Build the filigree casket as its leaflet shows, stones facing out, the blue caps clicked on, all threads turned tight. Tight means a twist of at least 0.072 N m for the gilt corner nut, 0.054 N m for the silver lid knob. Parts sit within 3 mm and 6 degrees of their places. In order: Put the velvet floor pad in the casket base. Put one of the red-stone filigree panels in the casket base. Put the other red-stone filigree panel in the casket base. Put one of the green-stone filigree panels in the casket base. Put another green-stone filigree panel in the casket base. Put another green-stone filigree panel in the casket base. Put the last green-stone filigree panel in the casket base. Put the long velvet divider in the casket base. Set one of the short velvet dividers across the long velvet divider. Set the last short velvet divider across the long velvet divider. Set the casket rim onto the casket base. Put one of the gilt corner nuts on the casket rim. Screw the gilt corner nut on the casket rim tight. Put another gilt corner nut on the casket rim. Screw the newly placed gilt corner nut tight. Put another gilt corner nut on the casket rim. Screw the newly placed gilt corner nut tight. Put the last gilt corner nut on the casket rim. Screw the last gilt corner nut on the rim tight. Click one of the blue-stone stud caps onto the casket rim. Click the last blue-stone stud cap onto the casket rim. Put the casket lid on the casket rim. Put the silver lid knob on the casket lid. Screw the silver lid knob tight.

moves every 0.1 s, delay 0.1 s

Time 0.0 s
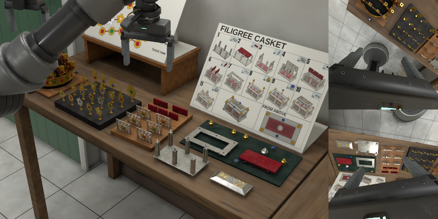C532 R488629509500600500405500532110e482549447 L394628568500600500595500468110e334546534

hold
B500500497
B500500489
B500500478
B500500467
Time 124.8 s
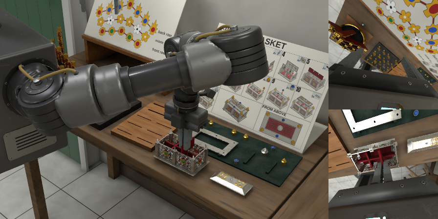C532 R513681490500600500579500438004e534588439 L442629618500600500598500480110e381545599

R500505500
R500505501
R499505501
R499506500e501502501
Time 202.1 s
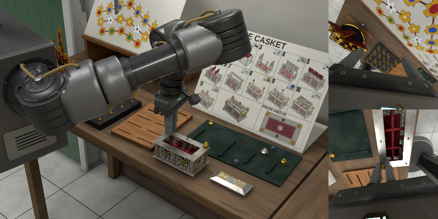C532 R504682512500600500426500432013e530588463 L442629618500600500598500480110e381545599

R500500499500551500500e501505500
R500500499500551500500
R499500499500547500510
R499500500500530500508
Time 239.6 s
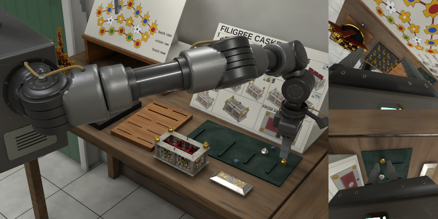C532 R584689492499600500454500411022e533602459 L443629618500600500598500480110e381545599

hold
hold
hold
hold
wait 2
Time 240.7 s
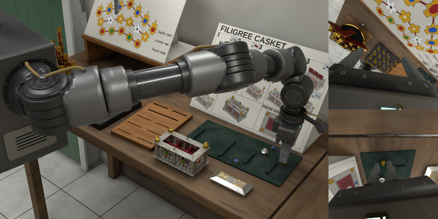C532 R584693492500600500454500411022e533605460 L442629618500600500598500480110e381545599

R500508500
R500505500
hold
hold
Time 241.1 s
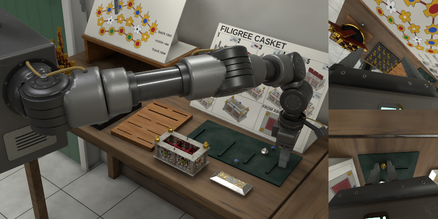C532 R584696492500600500454500411022e533607460 L442629618500600500598500480110e381545599

R499500500500501500478
hold
R500500500500500500500
hold
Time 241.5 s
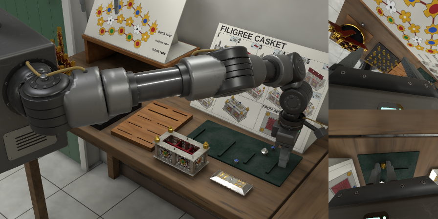C532 R584696492500600500454500411013e533607460 L442629618500600500598500480110e381545599

hold
hold
R500494500
R500487500
R498476500500497500500
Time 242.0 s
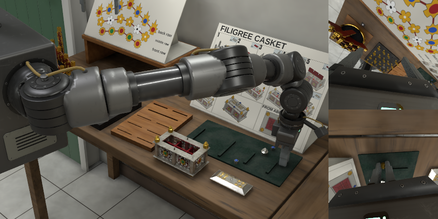C532 R584693492500600500454500411013e533605460 L443629618500600500598500480110e381545599

R495467499500493500500
R492462498500487500500
R488463498500481500500
R484472497500474501500
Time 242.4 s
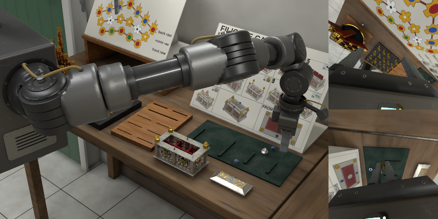C532 R581678492501600500471500404013e533593454 L442629618500600500598500480110e381545599

R480483496500468501500
R476492495500460501500
R473498495500455500500e501489475
R470500494500450500500e501492475
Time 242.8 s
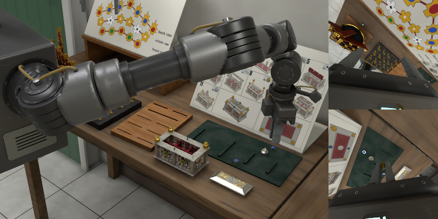C532 R570674490500600500536500407013e533585444 L442629618500600500598500480110e381545599

R469500494500448501500e499490478
R468500494500447501500e500495479
R467499494500446501500e500497480
R468499494500446501500e498493484
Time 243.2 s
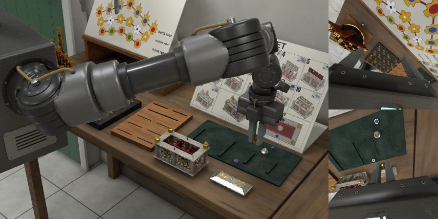C532 R557674487500600500588500452013e533583435 L442629618500600500598500480110e381545599

R468500494500446501500e498494486
R467500494500446500500e500500486
R467500495500446500500e499498488
R468500494500446501500e497493493
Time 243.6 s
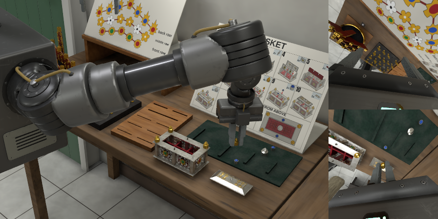C532 R542674485501600500592499540013e533581429 L442629618500600500598500480110e381545599

R468500494500447501500
R468499495500447501500
R469500495500449501500
R473500495500453500500
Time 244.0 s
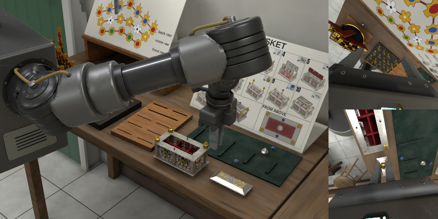C532 R528674482500600500538500593013e532578427 L442629618500600500598500480110e381545599

R476500495500459500500
R479500496499466501500e502504499
R483500497499472501500
R488502498500479500500
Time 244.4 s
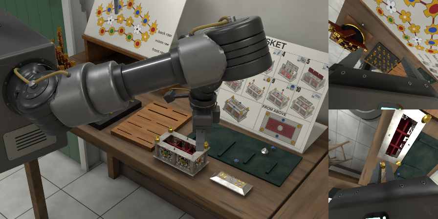C532 R520674481500600500490500600013e532579427 L442629618500600500598500480110e381545599

R491504498500485500500
R494505499500491500500
R498505500
R500503500
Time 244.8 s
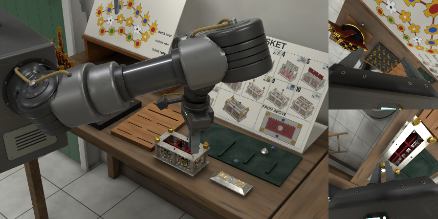C532 R518676480500600500479500598013e532580427 L442629618500600500598500480110e381545599

hold
R500500500500500500500
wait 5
R499501500
R499503500
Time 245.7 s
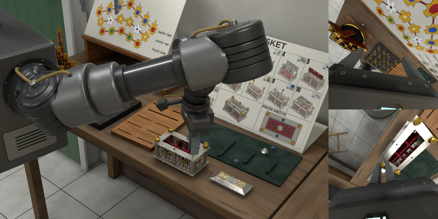C532 R518676480500600500479500598013e532580427 L442629618500600500598500480110e381545599

R500504500
R500505500
R500505500
R500505500
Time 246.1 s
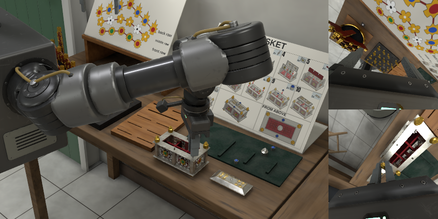C532 R518678480500600500479500598013e533582428 L442629618500600500598500480110e381545599

R500505500
R500505500
R500505500
R500505500
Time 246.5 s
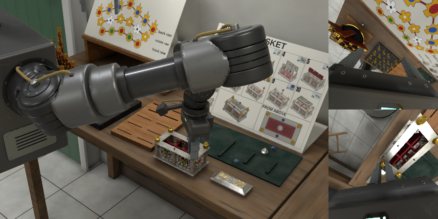C532 R518680480500600500479500598013e533583429 L442629618500600500598500480110e381545599

R499504500
hold
R500500500
hold
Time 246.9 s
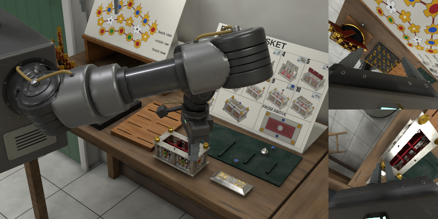C532 R518681480500600500479500598013e534584429 L442629618500600500598500480110e381545599

hold
hold
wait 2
R500500500500524500500
R500500500500549500500
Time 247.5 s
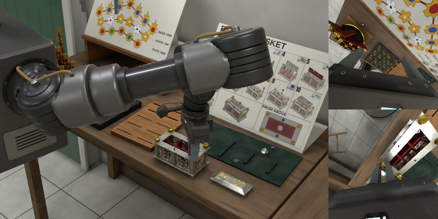C532 R518681480500600500483500599013e534584428 L442629618500600500598500480110e381545599

R500500500500559500500e500500500
R500500500500560500500
R500500500500559500500
R500500500500559500500
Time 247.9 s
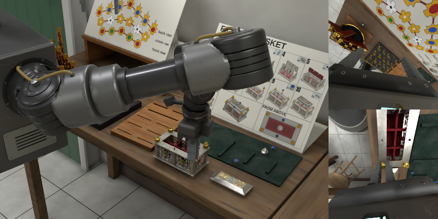C532 R518681480500600500564500577013e534585428 L442629618500600500598500480110e381545599

R500500500500560500500e500500500
R499500500500560500500
R499500500500560500500
R500500500500560500500e500501500
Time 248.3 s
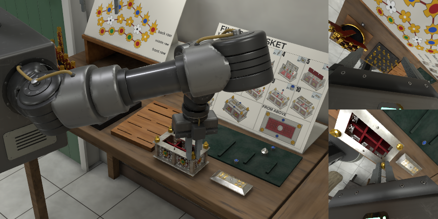C532 R518681480500600500600500500013e534586428 L442629618500600500598500480110e381545599

R500500500500560500500
R500500500500560500500
R500500500500560500500e500501500
R500500500500559500500
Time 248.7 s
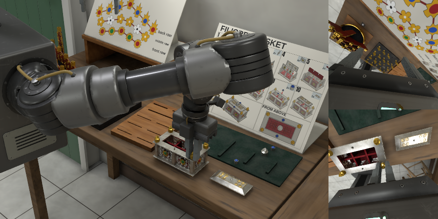C532 R518681480500600500563500422013e534586427 L442629618500600500598500480110e381545599

R500500500500560500500
R500500500500560500500e500501501
R500500500500560500500
R500500500500560500500
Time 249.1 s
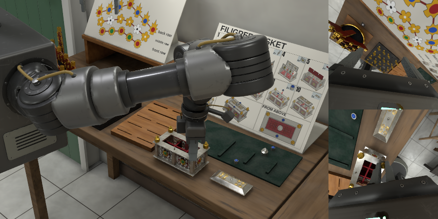C532 R518681480500600500480500402013e534587427 L442629618500600500598500480110e381545599

R500500500500560500500e500500501
R500500500500560500500
R500500500500559500500
R500500500500560500500e500501501
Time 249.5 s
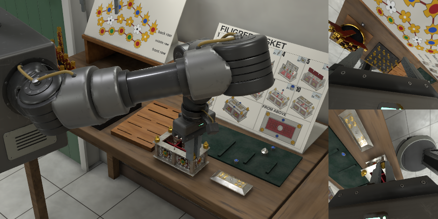C532 R518681480500600500412500453013e535588427 L442629618500600500598500480110e381545599

R500500500500560500500
R500500500500560500500
R500500500500560500500e501501498
R500501500500556500510
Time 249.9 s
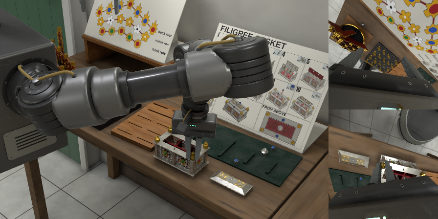C532 R518681480500600500413500549013e535588428 L442629618500600500598500480110e381545599

R500501500500538500508
R500500500500513500500
R500500500500480500500e500498499
R500500500501454500500
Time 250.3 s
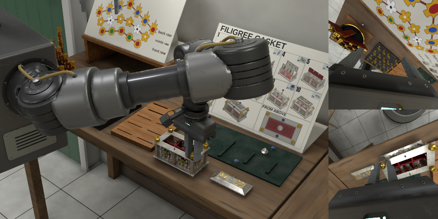C532 R518682480500600500425500566021e535588428 L443629618500600500598500480110e381545599

R499500500500442500500e500498500
R499500500500440500500
R500500500500439500500e499496501
R500500500500440500500
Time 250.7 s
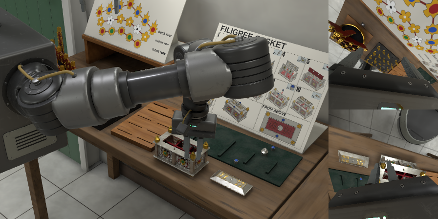C532 R518682480500600500401500485021e535588427 L442629618500600500598500480110e381545599

R500499500500440500500
R500500500500441500500e499498502
R500500500500440500500
R500500500500440500500
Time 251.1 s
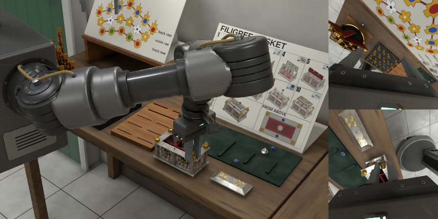C532 R518682480500600500450500414021e534587428 L442629618500600500598500480110e381545599

R500500499500441500500
R500500499500441500500e499497501
R500500500500440500500
R500499500500440500500
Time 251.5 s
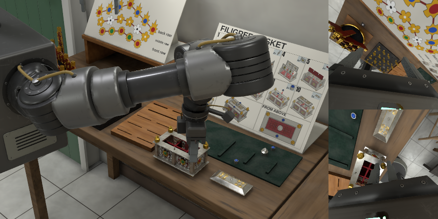C532 R518682480500600500525500403021e534586428 L443629618500600500598500480110e381545599

R500499500501440500500e499499500
R500500500501440500500
R500500500500441500500
R500500500500440500500e499497502
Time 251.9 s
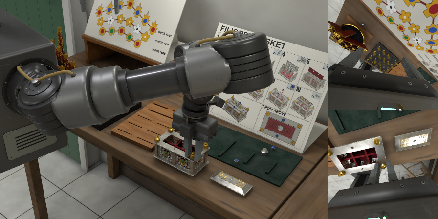C532 R518682480500600500595500468021e534586428 L442628618500600500598500480110e381545599

R500500500500440500500
R499500500500440500500
R499500499500439500500e500498499
R500500499500440500500
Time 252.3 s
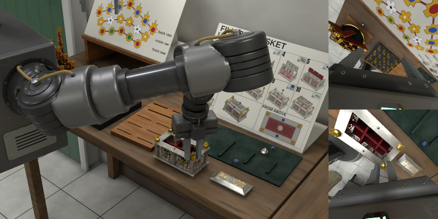C532 R518682480500600500590500544021e534585428 L442629618500600500598500480110e381545599

R500500500500440500500
R500500501500441500500e499497502
R500500500500440500500
R500499500500444500480
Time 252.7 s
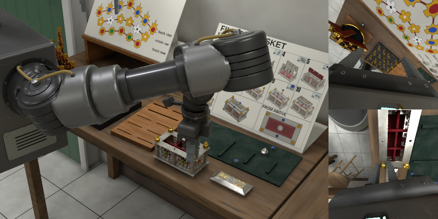C532 R518682480500600500523500597021e534584429 L442629618500600500598500480110e381545599

R500499500500465500500
R500500500500487500500
hold
hold
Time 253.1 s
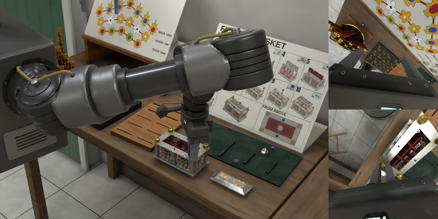C532 R518682480500600500480500598013e534585428 L442629618500600500598500480110e381545599

hold
R500500500500525500500e500499500
R500500500500549500500
R500500500500559500500e500500500
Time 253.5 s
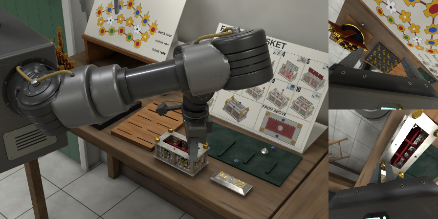C532 R518682480500600500515500599013e534585428 L442629618500600500598500480110e381545599

R500500500500559500500
R500500500500559500500
R500500500500560500500e501502499
R500500500500560500500
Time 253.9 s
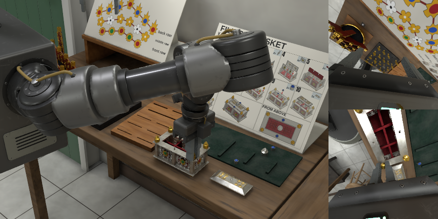C532 R518682480500600500586500551013e534585428 L442628618500600500598500480110e381545599

R500500500500559500500e500500500
R500500500500559500500
R500501500500560500500
R500501500500560500500e501501498
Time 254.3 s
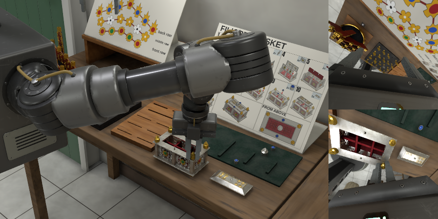C532 R518682480500600500590500456013e534586428 L442629618500600500598500480110e381545599

R500501500500560500500
R500501500500560500500
R500501500500560500500e500501500
R500501500500559500500
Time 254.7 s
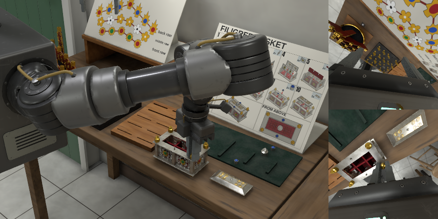C532 R518682480500600500534500406013e534587428 L442629618500600500598500480110e381545599

R499501500500560500500
R499501500500560500500e500501501
R499501500500560500500
R499501500500559500500
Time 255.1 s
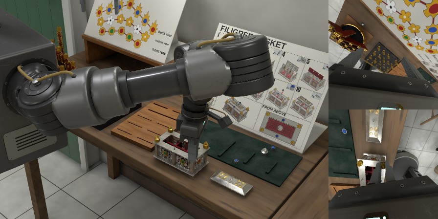C532 R518682480500600500448500414013e534587427 L442629618500600500598500480110e381545599

R500501500500560500500e500501502
R500501500500560500500
R500501500500560500500
R500501500500560500500
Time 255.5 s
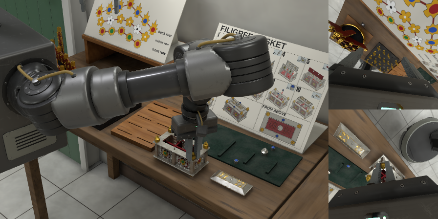C532 R518682480500600500400500497013e535588427 L442629618500600500598500480110e381545599

R500501500500560500500e500500501
R500501500500560500500
R500501500500555500510
R500501500500537500507
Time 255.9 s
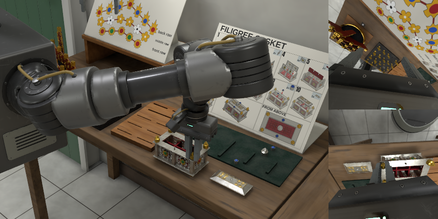C532 R518682480500600500425500566013e535589427 L442629618500600500598500480110e381545599

R500501500500512500500
R500501500500480500500e500498500
R500500500500454500500
R499500500500442500500
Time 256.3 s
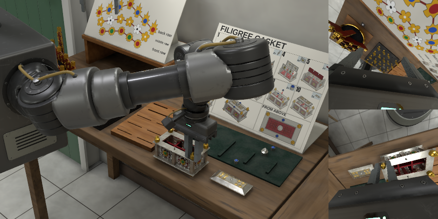C532 R518682480500600500408500540020e535588428 L442629618500600500598500480110e381545599

R499500500500440500500e500497499
R500500500500439500500
R500500500500440500500
R500500500500441500500e499497501
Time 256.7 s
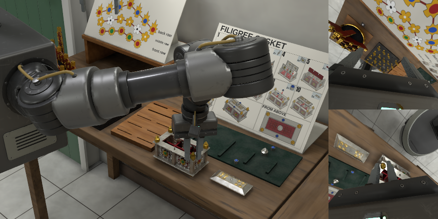C532 R518682480500600500411500454020e535588427 L442629618500600500598500480110e381545599

R500500500500440500500
R500500500500440500500
R500500499500440500500
R500500499500440500500e499497501
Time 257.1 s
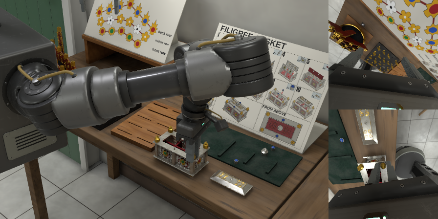C532 R518682480500600500469500405020e535588427 L442629618500600500598500480110e381545599

R500500500500439500500
R500500501500440500500
R500500501500441500500e500498501
R500500500500441500500
